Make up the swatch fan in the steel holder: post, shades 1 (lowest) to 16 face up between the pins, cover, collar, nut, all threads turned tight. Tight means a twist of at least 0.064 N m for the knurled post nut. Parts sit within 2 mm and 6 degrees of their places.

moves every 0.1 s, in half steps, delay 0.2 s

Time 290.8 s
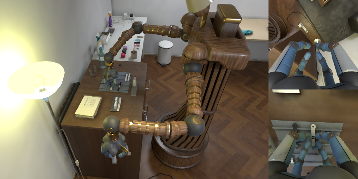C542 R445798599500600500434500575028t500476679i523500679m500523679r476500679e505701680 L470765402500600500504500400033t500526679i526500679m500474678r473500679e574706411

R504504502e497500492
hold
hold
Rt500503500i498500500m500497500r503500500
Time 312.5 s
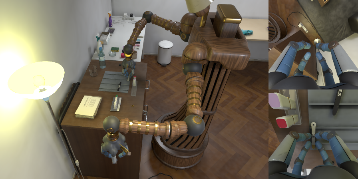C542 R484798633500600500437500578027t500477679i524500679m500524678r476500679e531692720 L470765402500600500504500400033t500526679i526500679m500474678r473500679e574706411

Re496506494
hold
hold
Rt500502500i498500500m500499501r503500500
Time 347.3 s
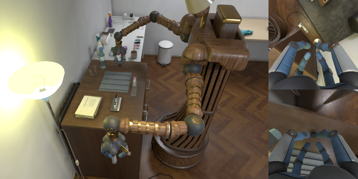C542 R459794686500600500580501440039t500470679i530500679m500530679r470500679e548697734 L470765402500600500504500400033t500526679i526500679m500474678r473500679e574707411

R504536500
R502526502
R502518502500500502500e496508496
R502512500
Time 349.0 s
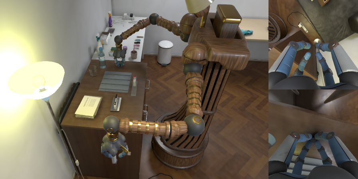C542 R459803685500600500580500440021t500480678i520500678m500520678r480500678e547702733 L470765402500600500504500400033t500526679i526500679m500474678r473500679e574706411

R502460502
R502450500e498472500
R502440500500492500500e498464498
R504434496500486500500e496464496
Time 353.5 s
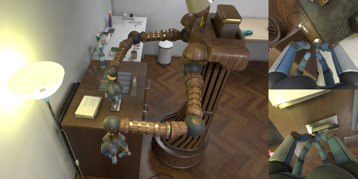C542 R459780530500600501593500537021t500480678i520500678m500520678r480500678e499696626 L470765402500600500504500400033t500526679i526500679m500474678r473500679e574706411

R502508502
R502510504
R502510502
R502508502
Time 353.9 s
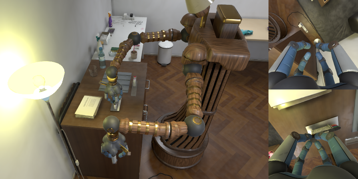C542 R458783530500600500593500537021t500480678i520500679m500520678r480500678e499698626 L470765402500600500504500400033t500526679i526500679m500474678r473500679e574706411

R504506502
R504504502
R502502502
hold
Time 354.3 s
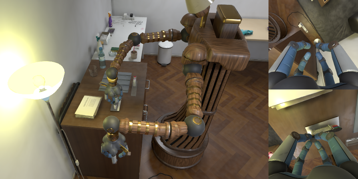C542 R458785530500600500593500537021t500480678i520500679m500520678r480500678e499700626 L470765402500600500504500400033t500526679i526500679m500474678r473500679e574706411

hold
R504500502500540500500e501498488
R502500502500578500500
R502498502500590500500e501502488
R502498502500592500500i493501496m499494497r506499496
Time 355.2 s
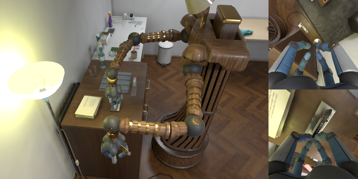C542 R458785530500600500590500457021t500480678i520500678m500520678r480500678e499698625 L470765402500600500504500400033t500526679i526500679m500474678r473500679e574707411

R502498502500592502500
R502498502500590502500e501498490
R504498502500590500500
R502498502500592500500e501500490
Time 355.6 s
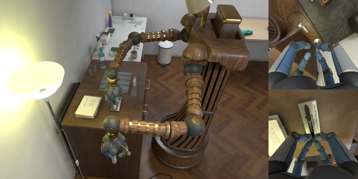C542 R458785530500600501541501409021t500480678i520500678m500520678r480500678e499698625 L470764402500600500504500400033t500526679i526500679m500474678r473500679e574706411

R502498502500592500500
R502498502500590500500e501498490
R502498502500590500500
R502498502500592500500e501498490 Le492502501
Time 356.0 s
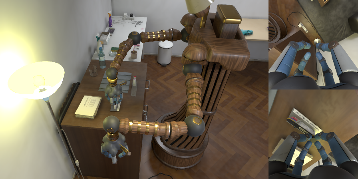C542 R458785530500600501472501404021t500480678i520500678m500520678r480500678e499697625 L470765402500600500504500400033t500526679i526500679m500474678r473500679e574706411

R504498502500592500500
R504498502500592502500e501500490
R502498502500592502500
R502498502500590500500e503496492
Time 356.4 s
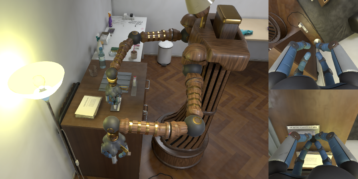C542 R458785530501600501417501444021t500480678i520500678m500520678r480500678e499696625 L470765402500600500504500400033t500526679i526500679m500474678r473500679e574706411

R502498502498590500500
R502498502500592502500e501498488
R502498504500592500500
R502498502500592500500e503494490
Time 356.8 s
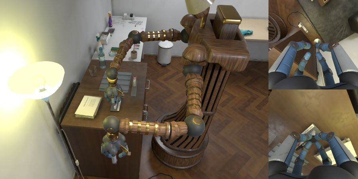C542 R458785530500600500401500511021t500480678i520500678m500520678r480500678e499694625 L470765402500600500504500400033t500526679i526500679m500474678r473500679e574707411

R502498502500592502500
R502498502500592502500t500504498i494500498m500495498r506501498
R502498504500592500500e503490490
R504498504500594500500e506458475
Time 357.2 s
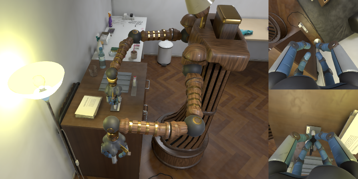C542 R458785530500600501432500573021t500480678i520500678m500520678r480500678e499693624 L470765402500600500504500400033t500526679i526500679m500474678r473500679e574706411

R504498502500574502500e510446473
R502498502500534502500
R502498502500508500500
hold
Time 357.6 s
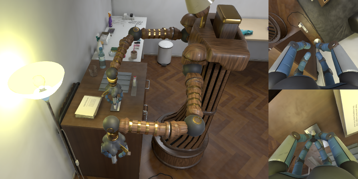C542 R458785530500600501491499600021t500480678i520500679m500521678r480500678e500684621 L470764402500600500504500400033t500526679i526500679m500474678r473500679e574706411

hold
hold
Rt500503499i495501498m499495498r505499498
Rt500501499i498500499m500498499r502500499
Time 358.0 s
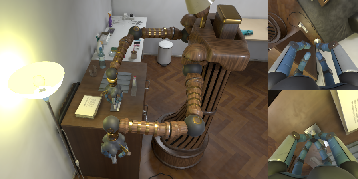C542 R458785530500600501494499600021t500480678i520500679m500521678r480500678e500684621 L470765402500600500504500400033t500526679i526500679m500474678r473500679e574706411

Rt500499500i501500500m500501500r499500500
Rt500499500m500502500r499500500
Rt500498500i502500500m500502500r498500500
Rt500497500i503500500m500503500r497500500
Rt500496500i504500500m500503500r496500500
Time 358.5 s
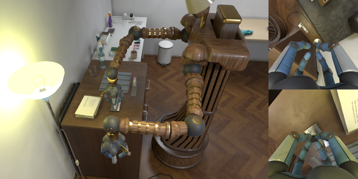C542 R458785530500600501494499600024t500478679i522500679m500522678r478500679e500684621 L470765402500600500504500400033t500526679i526500679m500474678r473500679e574706411

Ri504500500m500503500
Rt500498500r497500500
hold
R502498502500498500500t500499500m500501500
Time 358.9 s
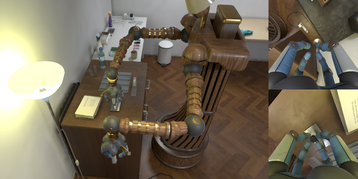C542 R458785530500600501494499600031t500474679i526500679m500525678r475500679e500684621 L470765402500600500504500400033t500526679i526500679m500474678r473500679e574706411

R504500502500486500500
R504502502500468500500
R504500502498440500500e492548507
R502498502498416500500e493562513 Le490508503
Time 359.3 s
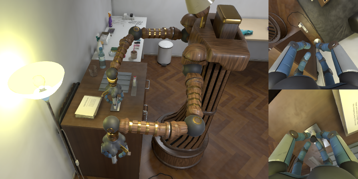C542 R458785530500600501486499599033t500474679i526500679m500526678r473500679e500684621 L470765402500600500504500400033t500526679i526500679m500474678r473500679e574706411

R500500504500408500500
R502498502500406500500
R504496500500406500500e502512494
R504500502500406500500
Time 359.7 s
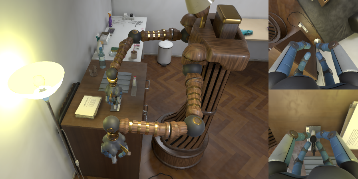C542 R458785530500600500424500565033t500474679i526500679m500526678r473500679e499694625 L470765402500600500503500400033t500526679i526500679m500474678r473500679e574707411

R502498502500406500500e501508492
R502498502500406498500
R502496502500406500500e501510492
R502500502500406500500
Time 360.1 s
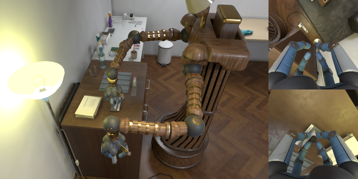C542 R458785530500600500400500508033t500474679i526500679m500526678r473500679e499695625 L470764402500600500504500400033t500526679i526500679m500474678r473500679e574707411

R502498502500406500500e501506488
R502498502500406500500
R504498502500406500500
R504500502500406500500
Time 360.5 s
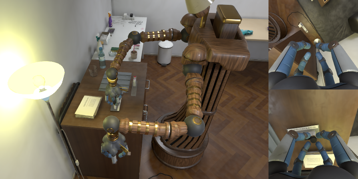C542 R458785530500600500420500440033t500474679i526500679m500526678r473500679e499696625 L470764402500600500504500400033t500526679i526500679m500474678r473500679e574707411

R502498502500406500500e501504490
R502496502500406500500
R502496502500406500500e501504490
R502498502500406500500
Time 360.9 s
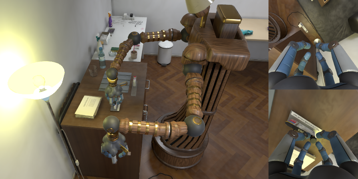C542 R458786530500600500480501402033t500474679i526500679m500526678r473500679e499698625 L470765402500600500504500400033t500526679i526500679m500474678r473500679e574706411

R502498502500406500500e501508490
R502498502500406500500
R502498502500406500500e501504488
R502498502500406500500
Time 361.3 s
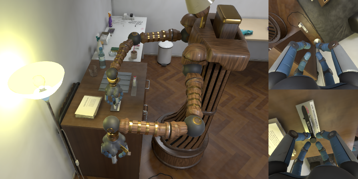C542 R458786530500600501550501413033t500474679i526500679m500526678r473500679e499698625 L470765402500600500504500400033t500526679i526500679m500474678r473500679e574707411

R504498502500406500500e501506490
R504498502500406500500
R502498502500406500500e501508490
R502500502500406500500e501506490
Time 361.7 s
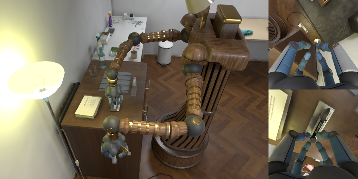C542 R458785530500600501595500468033t500474679i526500679m500526678r473500679e499699625 L470765402500600500504500400033t500526679i526500679m500474678r473500679e574707411

R502498502498406500500
R502496502498406498500e502502494
R502496504500408500500
R502498502500416500500
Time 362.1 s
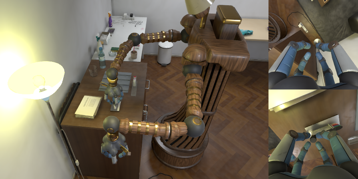C542 R458786530500600500592500539033t500474679i526500679m500526678r473500679e499700626 L470765402500600500504500400033t500526679i526500679m500474678r473500679e574707411

R504502502500450500500
R502498502500484500500
hold
hold
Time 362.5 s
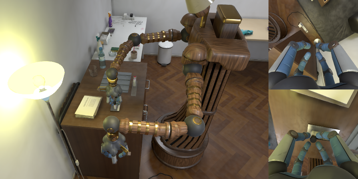C542 R458786530500600501563499578033t500474679i526500679m500526678r473500679e499701626 L470765402500600500504500400033t500526679i526500679m500474678r473500679e574706411

Rt500503500i497500500m500498500r503500500
Rt500508500i491500500m500492500r508500500
Rt500502500i498500500m500499500r501500500
Rt500504498i493500497m500493497r506500497
Rt500503498r505500497
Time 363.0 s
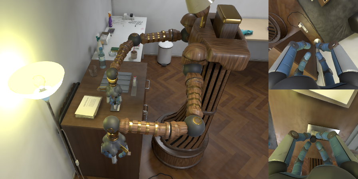C542 R458786530500600501563499578028t500477679i524500679m500524679r476500679e499701626 L470765402500600500504500400033t500526679i526500679m500474678r473500679e574706411

Rt500503499i496500498m500496499r504500499
R502498502500504500500
R502498502500518500500e501500488
R504500502500536502500i496500499m500497499r504500499
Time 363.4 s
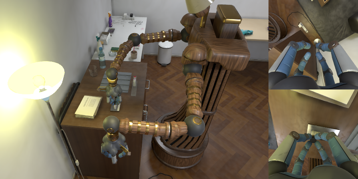C542 R458786530500600501563499578022t500479678i520500678m500520677r479500678e499701626 L470765402500600500504500400033t500526679i526500679m500474678r473500679e574706411

R502500502500562502500t500503499i495500498r504499498e501502490
R502498502500584500500i494501498m500496498r505499498
R502500502500592500500t500504498i494501497m499495497r505499497e503500492
R502500502500594502500
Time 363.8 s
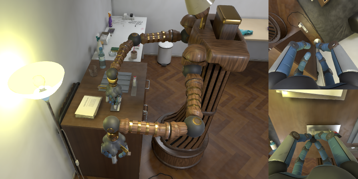C542 R458786530500600501582500557021t500479678i520500678m500520678r480500678e499700626 L470764402500600500504500400033t500526679i526500679m500474678r473500679e574707411

R502500502500594502500e501502490
R504500502500594500500m500495498e501500488
R502498502500594500500r505499498
R502498502500594500500e501502488
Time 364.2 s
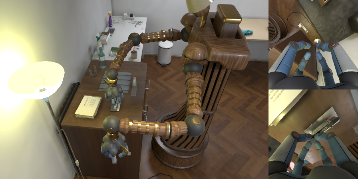C542 R458786530500600501599500489020t500480678i519500678m500519677r480500677e499700625 L470765402500600500504500400033t500526679i526500679m500474678r473500679e574706411

R504498502500596500500
R504498502500596502500e501500490
R502498502500594502500
R502498502500594500500e501496488
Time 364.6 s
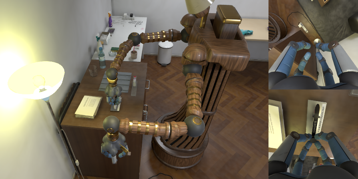C542 R458786530500600501567500426020t500480678i520500678m500520677r480500678e499699625 L470765402500600500504500400033t500526679i526500679m500474678r473500679e574707411

R502498502500594500500
R502498502500594500500e501498490
R502498504500594500500
R502498504500594500500e499502490
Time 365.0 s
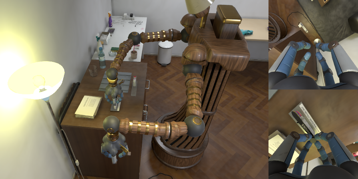C542 R458786530500600501501501400020t500480678i520500678m500520677r480500678e499698625 L470765402500600500504500400033t500526679i526500679m500474678r473500679e574707411

R504498502500594500500
R502498502500594502500e501498490
R502498502500594502500
R502498502500594500500e501496488 Le492502501
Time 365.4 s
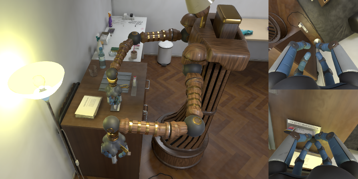C542 R458786530500600501435501424020t500480678i520500678m500520677r480500678e499697625 L470765402500600500504500400033t500526679i526500679m500474678r473500679e574707411

R504498502500594500500
R504498502500594500500e501500488
R502498502500594500500 Le492506503
R502498504500594502500e501498488
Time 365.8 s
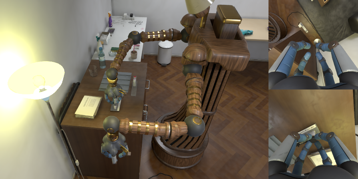C542 R458786530500600501401500487020t500480678i520500678m500520677r480500678e499696625 L470765402500600500504500400033t500526679i526500679m500474678r473500679e574706411

R504498504500594502500
R502496502498594500500e502494494
R502498502498596500500
R502498502500596502500e503494490
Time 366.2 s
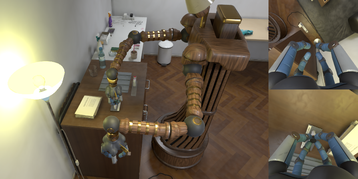C542 R458786530500600501417499555020t500480678i520500678m500520677r480500678e499695624 L470765402500600500504500400033t500526679i526500679m500474678r473500679e574707411

R504498502500594500500e503488486
R504496502500582500500m498495498e505474482
R502498502500546500500
hold
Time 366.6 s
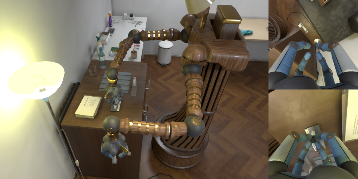C542 R458786530500600500475500597020t500480678i520500678m500520678r480500678e499692624 L470765402500600500504500400033t500526679i526500679m500474678r473500679e574707411

hold
R502496502t500503499i496501498m500495498
R502496502500498500500t500501499i498500499m500498499r502499499
R500496502500484500500t500500499i501500500m500501500r499500500
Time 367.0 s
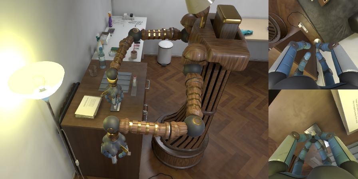C542 R458786530501600500495500600020t500480678i520500678m499520678r480500678e500689623 L470765402500600500504500400033t500526679i526500679m500474678r473500679e574707411

R502496502500466500500t500499500
R502496502500442500500t500498500i502500500m500502500r498500500e500526498
R502496502500420500500t500498500i502500500m500502500r498500500
R502498502500410500500t500497500i503500500m500503500r497500500
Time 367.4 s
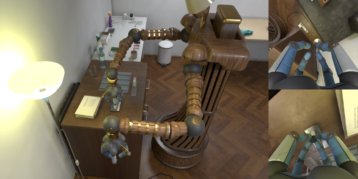C542 R458786530501600501477500597023t500478678i521500678m499521678r478500678e500690623 L470765402500600500504500400033t500526679i526500679m500474678r473500679e574707411

R502498502498408500500t500498500e500514496
R504500502498408500500t500498500i503500500m500503500r498500500
R502498502500408500500r498500500
R502500502500408500500t500498501i502500501m501502501e501512490
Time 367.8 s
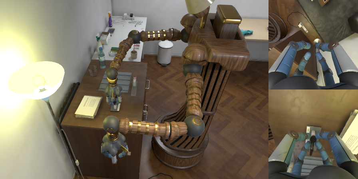C542 R458785530500600500420500561029t500475678i524500678m499524678r476500678e499694624 L470764402500600500504500400033t500526679i526500679m500474678r473500679e574707411

R502498502500408500500r499500501
R502498502500408500500r499500501e501510490
R502498502500408500500
R502498502500408500500e501508488
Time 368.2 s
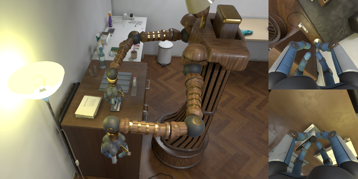C542 R458786530500600500401500485033t500473679i526500679m500526679r474500679e499696625 L470765402500600500504500400033t500526679i526500679m500474678r473500679e574707411

R504498502500408500500
R504498502500410500500e501508492
R502500502500410500500
R502496502500408500500e501504490
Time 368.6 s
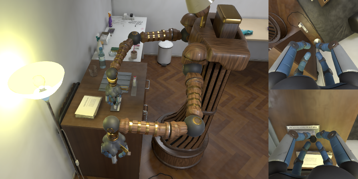C542 R458786530500600500428500431033t500473679i526500679m500526679r473500679e499697625 L470765402500600500504500400033t500526679i526500679m500474678r473500679e574707411

R502498502500408500500
R502496502500408500500e501506490
R502498504500408500500
R502498502500408500500e501504488
